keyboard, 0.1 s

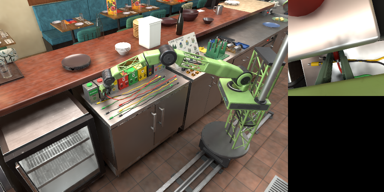R -336 1002 1310, -25 92 29, 76 0 65, 21. Base. Camera 1913, -1 61 79, 100 1 0

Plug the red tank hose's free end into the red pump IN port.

> d1 r2 s1
